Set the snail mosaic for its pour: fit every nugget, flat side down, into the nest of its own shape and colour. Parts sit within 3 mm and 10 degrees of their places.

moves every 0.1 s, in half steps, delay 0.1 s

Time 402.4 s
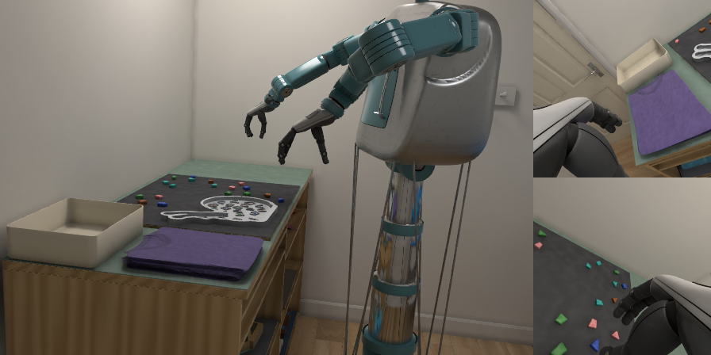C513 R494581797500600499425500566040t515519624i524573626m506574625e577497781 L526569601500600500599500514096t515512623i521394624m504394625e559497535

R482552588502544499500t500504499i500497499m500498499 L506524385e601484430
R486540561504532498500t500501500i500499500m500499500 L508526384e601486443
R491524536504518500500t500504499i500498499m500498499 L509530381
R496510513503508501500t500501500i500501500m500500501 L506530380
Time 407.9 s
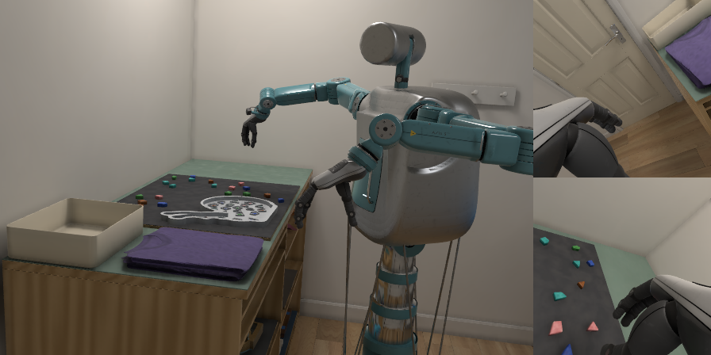C513 R490592817500600500453500588035t515522624i524571625m506572626e573531781 L532588528500600500599500514096t515512623i521394624m504394625e627543516

Re502508495 Le496536500
R500502500e502512495 Le496540500
Re502512495 Le493538499
Re502514495 Le493536499
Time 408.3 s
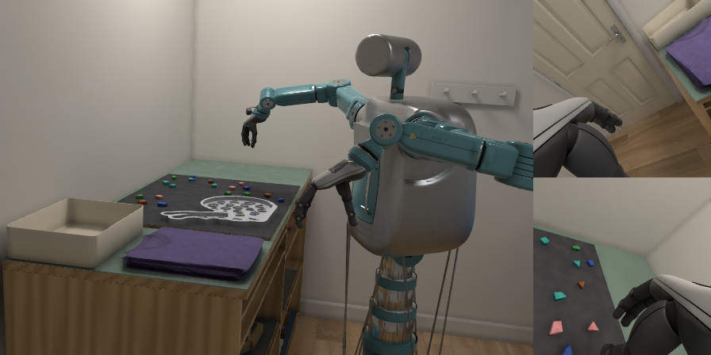C513 R490592817500600500453500588035t515522624i524571625m506572626e573533780 L532588528500600500599500514096t515512623i521394624m504394625e626551516

Re501514493 Le491536500
Re501516493 Le488540499
Re501518493 Le487540497
Re501518493 L500500500e486538498
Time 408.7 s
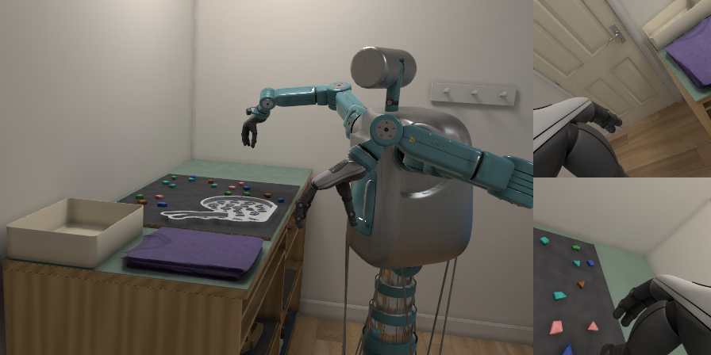C513 R490592817500600500453500588035t515522624i524571625m506572626e573536779 L532588528500600500599500514096t515512623i521394624m504394625e624559516

Re498518492 Le486538498
Re498520492 Le485538497
R500500500e499518494 Le485532497
Re499514494 Le487526497
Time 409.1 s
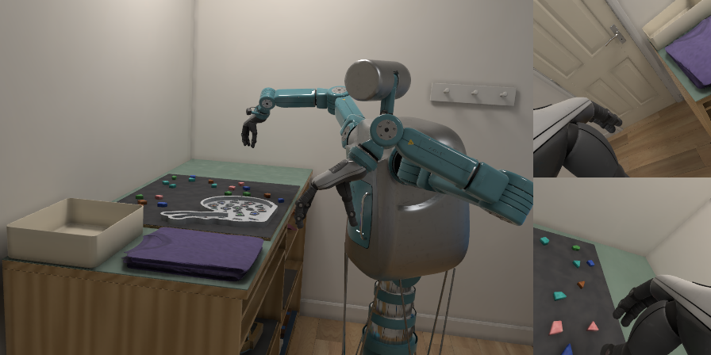C513 R490592817500600500453500588035t515522624i524571625m506572626e573540777 L532588528500600500599500514096t515512623i521394624m504394625e621568516

Re497512495 L500502500e487522497
Re498514496 Le487522497
R498502501e498512496 Le490518498
Re498510496 Le490516498
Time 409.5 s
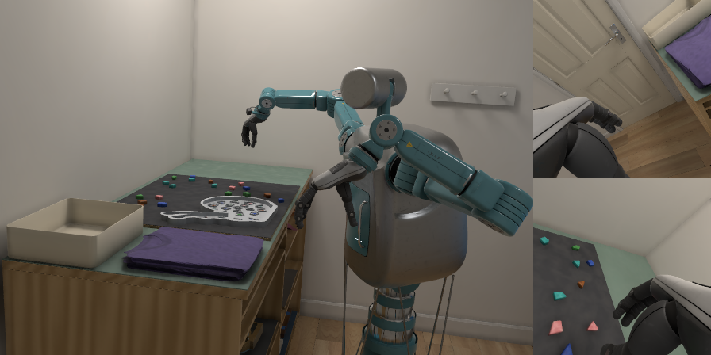C513 R490592817500600500453500588035t515522624i524571625m506572626e573543776 L532588528500600500599500514096t515512623i521394624m504394625e618573515

R500502500e498510496 Le492514497
Re499510498
hold
Re499502498 Le496508500
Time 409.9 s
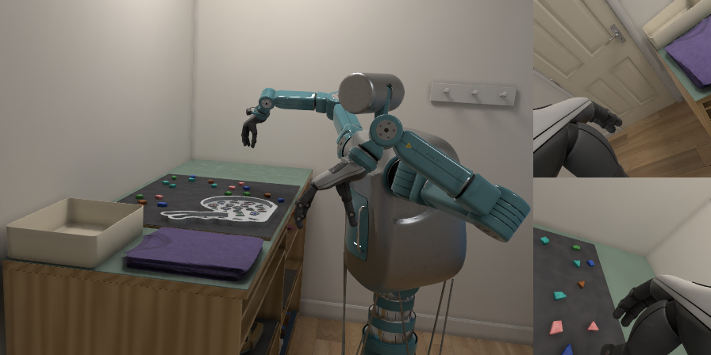C513 R490592817500600500453500588035t515522624i524571625m506572626e572546775 L532588528500600500599500514096t515512623i521394624m504394625e617576515

R500502500 L500502500
hold
hold
hold
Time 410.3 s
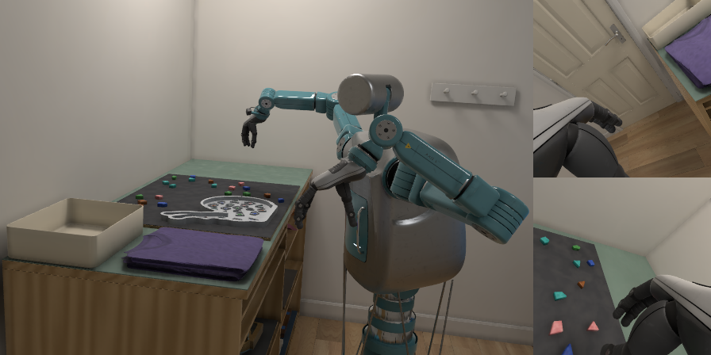C513 R490592817500600500453500588035t515522624i524571625m506572626e572546775 L532588528500600500599500514096t515512623i521394624m504394625e616577514

R501502502
R503510514501504502500e500514504
R508524537499510503500e497534513
R511544557498518505500e493558522
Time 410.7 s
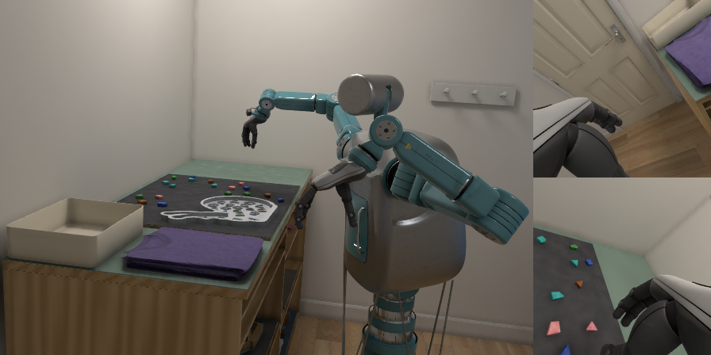C513 R490594820499600500455499589035t515522624i524571625m506572626e572547775 L532588528500600500599500514096t515512623i521394624m504394625e616577514

R511564569498524505500e485576523
R504584565499526503500e474592520
R496594554500526500500e460592514
R485594537501524497500e447584507
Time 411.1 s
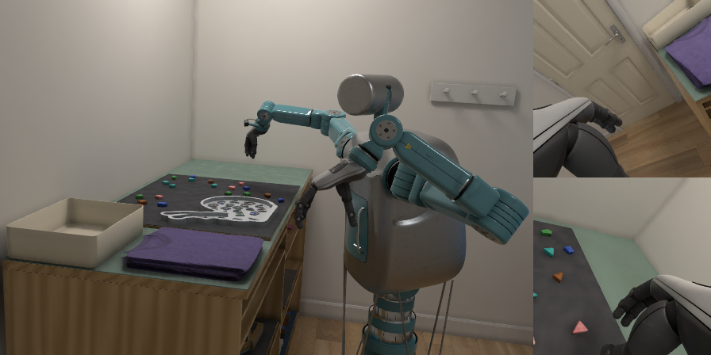C513 R492609833496600498471500596035t515522624i524571625m506572626e569563780 L532588528500600500599500514096t515512623i521394624m504394625e616577514

R477582521502520495500
R471564506502514495500
R477544498503508496500
R486524498503504496500
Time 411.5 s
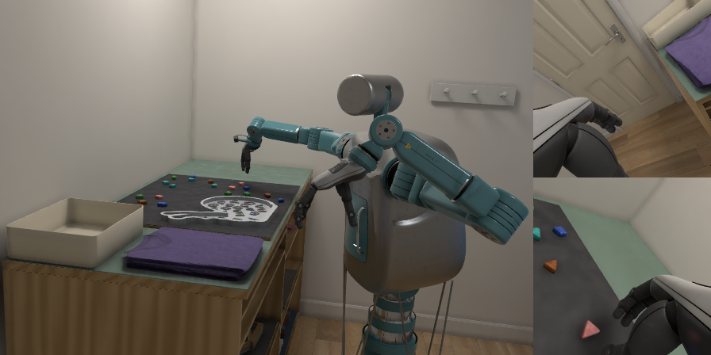C513 R487625837499600499483501599035t515522624i524571625m506572626e558579779 L532588528500600500599500514096t515512623i521394624m504394625e616577514

hold
hold
hold
R488520506501502502500e486506494
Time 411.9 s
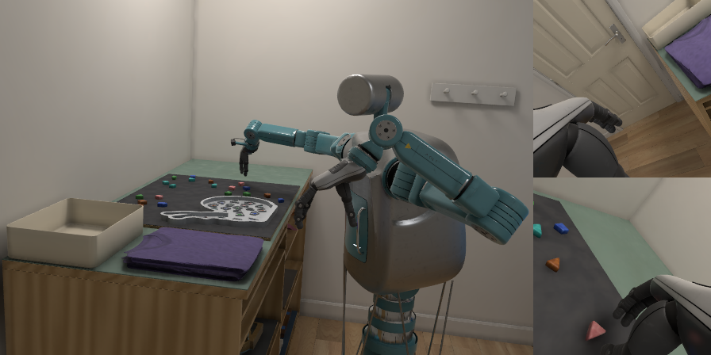C513 R486626837500600500484500599035t515522624i524571625m506572626e555582778 L532588528500600500599500514096t515512623i521394624m504394625e616577514

R478542509501504502500e462524488
R480550508e470526486
R491550505502502499500t500502500i500498500m500496499
R496532502t500504500i500496500m500494499
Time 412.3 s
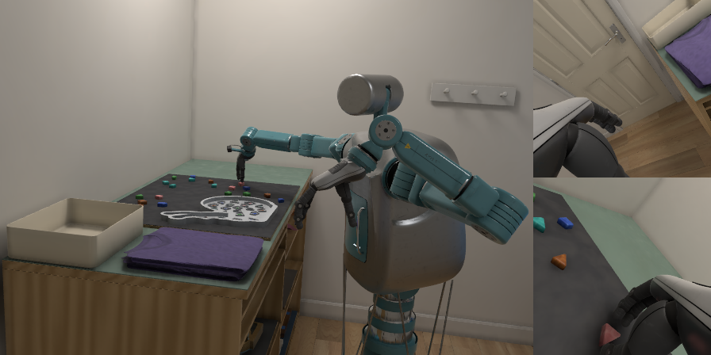C513 R482635838500600500486500599035t515522624i524571625m506572626e549585776 L532588528500600500599500514096t515512623i521394624m504394625e616577514

R498518501
R501508502t500503500i500496500m500495500
Rt500503500i500496500
Ri500496500
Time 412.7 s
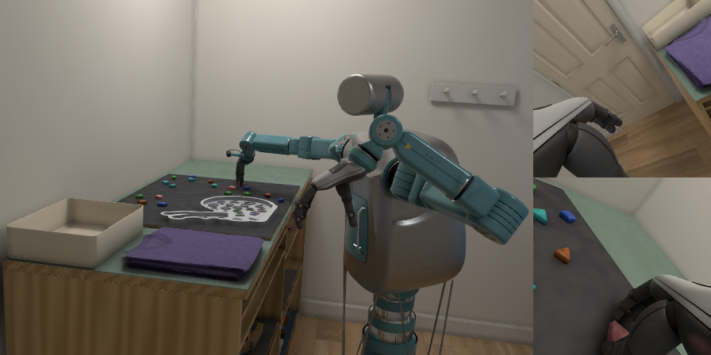C513 R482639839500600501487499599025t515526624i524567625m506566625e548587775 L532588528500600500599500514096t515512623i521394624m504394625e616577514

Rt499500500i500501500m500499500
R500498500t500503499i500500499m500498499
R500482500
R498466496497500499500t500504499i500498500m500497499
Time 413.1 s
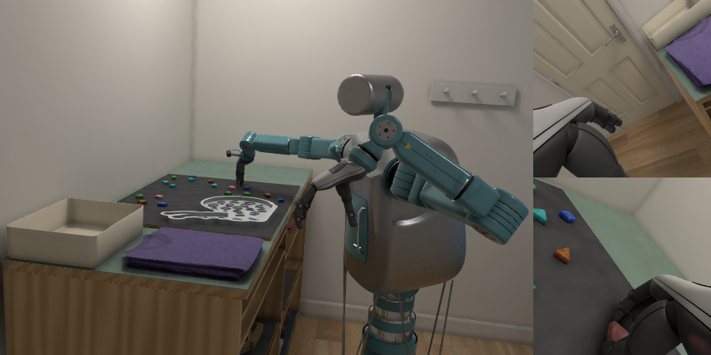C513 R482638838500600501487499599024t515527624i524565625m506565625e548587775 L532588528500600500599500514096t515512623i521394624m504394625e616577514

R498456479497498499500
R495452455500494500500
R494454422500488500500
R490460393499484498500
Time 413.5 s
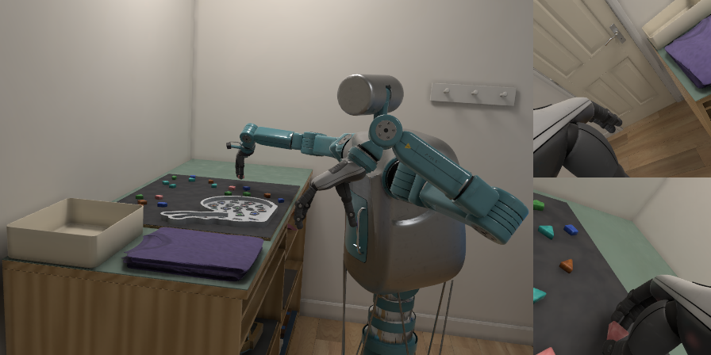C513 R481628832500600500484500599023t515527624i524565625m506565625e552583777 L532588528500600500599500514096t515512623i521394624m504394625e616577514

R491474377499482498500
R488486371497482499500
R488492371497482499500
R488496371497482499500
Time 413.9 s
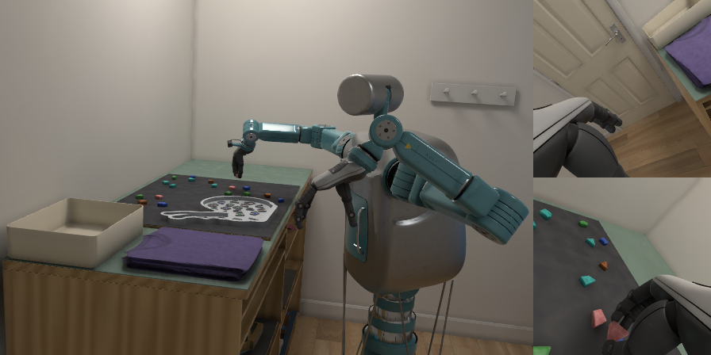C513 R479623805500600501471499596023t515527624i524565625m506565625e560576780 L532588528500600500599500514096t515512623i521394624m504394625e616577514

R489498373497482499500
R486498372497482499500
R486500372497482499500
R486502372498482501500
